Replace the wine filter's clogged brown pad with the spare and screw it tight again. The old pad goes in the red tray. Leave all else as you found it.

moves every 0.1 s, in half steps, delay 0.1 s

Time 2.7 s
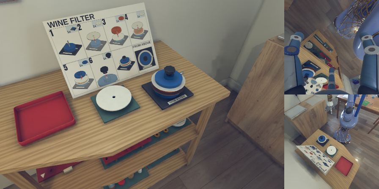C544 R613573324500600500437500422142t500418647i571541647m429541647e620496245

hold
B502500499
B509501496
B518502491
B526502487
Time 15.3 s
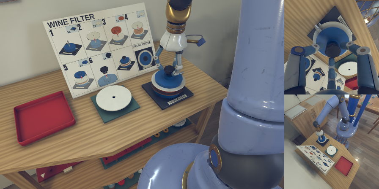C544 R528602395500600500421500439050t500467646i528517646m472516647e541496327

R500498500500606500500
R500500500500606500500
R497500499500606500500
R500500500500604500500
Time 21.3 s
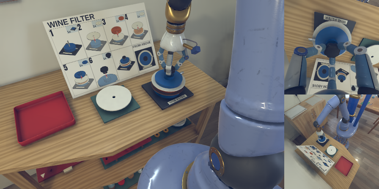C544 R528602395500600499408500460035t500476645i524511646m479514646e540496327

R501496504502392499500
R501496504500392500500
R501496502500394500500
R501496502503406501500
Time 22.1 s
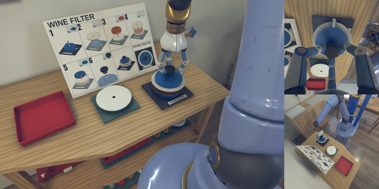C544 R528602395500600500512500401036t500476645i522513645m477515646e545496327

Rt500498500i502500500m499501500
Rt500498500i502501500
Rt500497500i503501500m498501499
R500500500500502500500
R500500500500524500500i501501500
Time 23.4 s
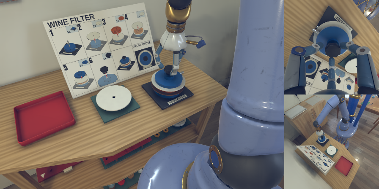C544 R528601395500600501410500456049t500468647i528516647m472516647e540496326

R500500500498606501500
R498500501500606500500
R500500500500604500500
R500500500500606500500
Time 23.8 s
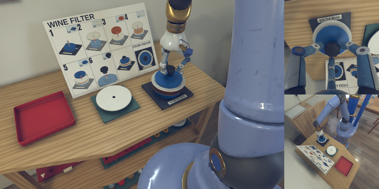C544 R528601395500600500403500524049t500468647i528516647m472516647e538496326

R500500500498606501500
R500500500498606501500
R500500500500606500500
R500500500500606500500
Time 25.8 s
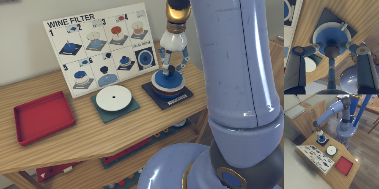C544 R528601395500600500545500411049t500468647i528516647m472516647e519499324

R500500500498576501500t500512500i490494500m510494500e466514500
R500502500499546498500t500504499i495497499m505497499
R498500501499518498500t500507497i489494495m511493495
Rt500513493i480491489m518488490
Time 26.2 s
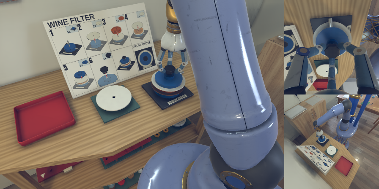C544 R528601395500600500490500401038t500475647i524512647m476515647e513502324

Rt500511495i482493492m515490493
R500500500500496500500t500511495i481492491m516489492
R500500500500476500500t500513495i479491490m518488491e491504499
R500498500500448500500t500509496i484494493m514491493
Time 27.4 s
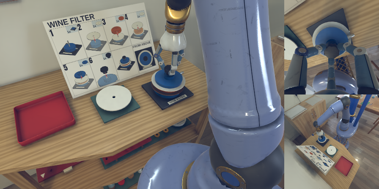C544 R528601395500600500594500467035t500476645i522512646m477512646e522498324

R502496499503394501500
R502496499502396499500
R502498499500396500500
R503498501500394500500
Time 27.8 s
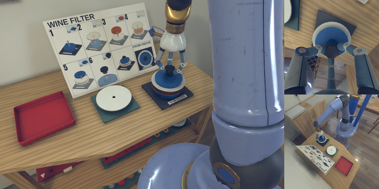C544 R528601394500600500585500553035t500476646i522512646m476512646e528497324

R503496501500394500500
R503496501500396500500
R503496501500396500500
R503496501502394499500i481490490m521492490
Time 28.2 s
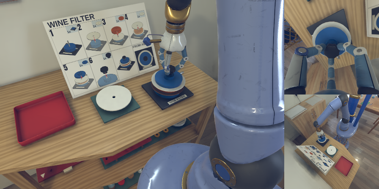C544 R528601394500600500521500598035t500475646i522511646m477512646e531496324

R501496504503394501500
R501496504500396500500
R501496504500394500500
R501496504500394500500
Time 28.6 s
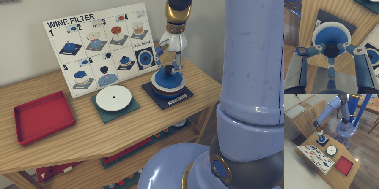C544 R528601394500600500453500588035t500475646i523511646m477512646e534496325

R501496504502394499500
R499496503502394499500
R499496503501394502500
R499496503500396500500
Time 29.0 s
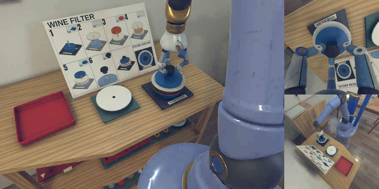C544 R528601394501600500404501527035t500475646i523511646m478513646e537496325

R499496503500394500500
R499496503500394500500
R499496503501394502500i479491490m519490491
R498496501503394501500
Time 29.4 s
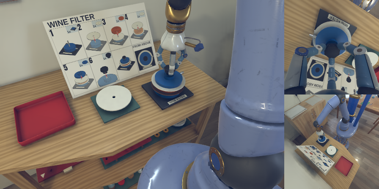C544 R528601394500600499419500442035t500476646i523511646m478513646e540496326

R500496500502396499500
R500496500500396500500
R500496500500406500500
R500496500500424500500t500512495i482491491m517492492
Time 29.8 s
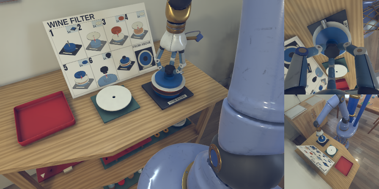C544 R528601395500600500483500401035t500476646i523512646m477513646e543496326

R500496500500452500500t500505498i492496497m508496497
R500496500500480500500t500499500i501500500m500501500e513500500
Ri501500500m499500500
Rt500498500i501501500m499501500
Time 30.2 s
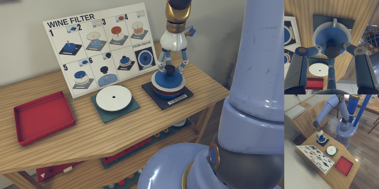C544 R528601395500600500513500401038t500475646i524513646m476513646e545496327

R499498498500500500500t500498500i502501500m499501500
Rt500496500i504502500m497502500
R500500500t500495500i504503500m497502500
hold
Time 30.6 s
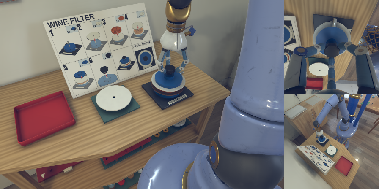C544 R528601394500600500513500401044t500471646i527514647m473515646e545496326

Rt500497501m499501500
R500502500
hold
hold
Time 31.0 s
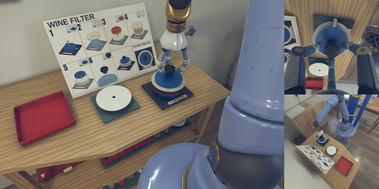C544 R528601395500600500513500401049t500467647i529516647m472516646e545496327

hold
R500500500500528500500
R500500500500560500500
R500498500500584500500
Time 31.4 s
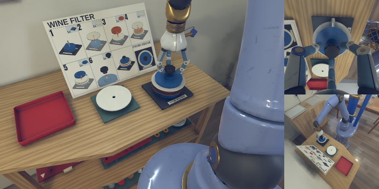C544 R528601395500600500498500400050t500467647i529516647m472516646e545496327

R500498500500598500500
R500500500500604500500
R500500500500606500500
R500500500500606500500
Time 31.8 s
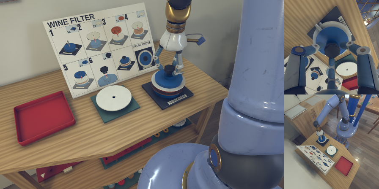C544 R528601395500600500424500435050t500467647i529516647m472516646e541496326

R500500500500604500500
R500500500500606500500
R500498500500606500500
R500498500501606502500
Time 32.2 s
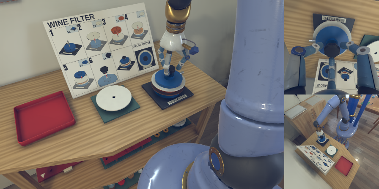C544 R528601395500600500400500508050t500467647i529516647m472516646e539496325

R500500500501606502500
R500500500498606501500
R499500498498606501500
R500500500500604500500
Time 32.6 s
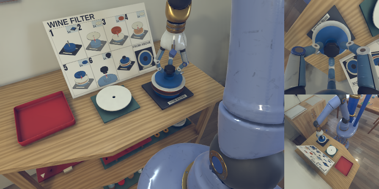C544 R528601394500600500437500578050t500467647i529516647m472516646e536496325

R500500500500604500500
R500500500500606500500
R500500500500606500500
R500500500501606502500
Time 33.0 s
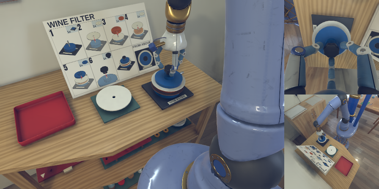C544 R528601394500600500511500599050t500467647i529516647m472516646e533496325

R500500500501606502500
R500500500500604500500
R500500500498604501500
R500500500500606500500
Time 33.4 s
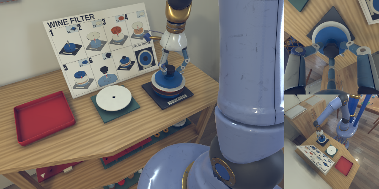C544 R528601395500600500579500561050t500467647i529516647m472516646e530497324

R500500500500606500500
R499500498500606500500
R500500500500606500500
R500500500500604500500
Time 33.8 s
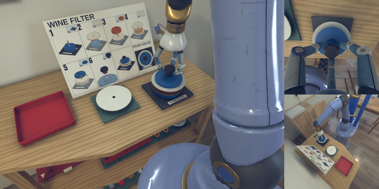C544 R528601395500600500600500495050t500467647i529516647m472516646e527497324

R500500500498606501500
R500500500498606501500
R500500500500604500500
R500500500500604500500
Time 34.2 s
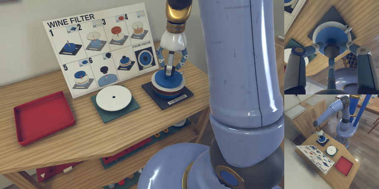C544 R528601395500600500559500419050t500467647i529516647m472516646e522498324

R500500500500602500500t500503500i497499500m502499500
R500500500499590498500t500509500i493496500m507496500
R499500498497572499500t500512500i490494500m510494500e458516501
R500500500500542500500t500504499i496498499m504498499
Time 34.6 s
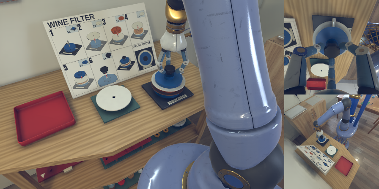C544 R528601394500600500495500400038t500474647i524513647m477514647e515501323

Rt500508496i490495495m509494495
Rt500514493i481490490m516489491
Rt500517492i478489489m520487489
R500498500500494500500t500516493e494502502
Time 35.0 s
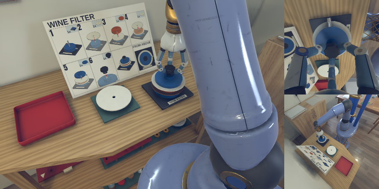C544 R528601395500600500489500401035t500475646i523513646m478513646e513501323

R500498500500470500500m519488490e490506501
R500498500500444500500
R500498500500418500500
R500498500500402500500
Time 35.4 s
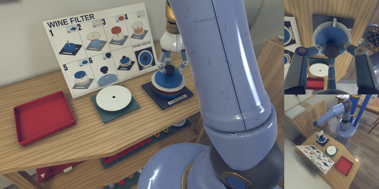C544 R528601395500600500528500404035t500475646i522513646m478512646e515501323

R500498500500396500500
R500498500502394499500
R500498500502396499500
R500498500500396500500i481488490
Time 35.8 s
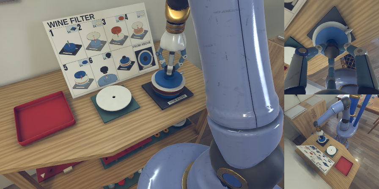C544 R528601395500600500583500444035t500475646i522513646m477512646e519499323

R500496500500394500500
R502496499501394502500
R503498501500394500500
R501496502500394500500
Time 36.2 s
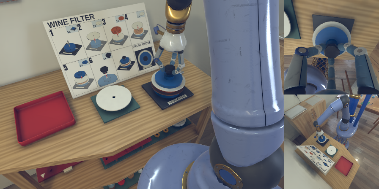C544 R528601394500600500595500530035t500475646i522513646m477512646e526497324

R500496500500396500500
R501496502500396500500
R501496502500394500500i482488490m521490490
R501496502501394502500
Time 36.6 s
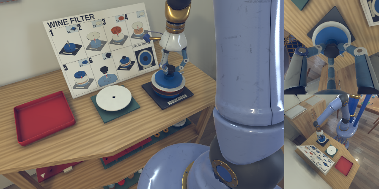C544 R528601394501600500545500589035t500475646i522513646m477512646e530497324

R501496502501396502500
R501496502502394499500
R501496502502394499500
R501496502500396500500
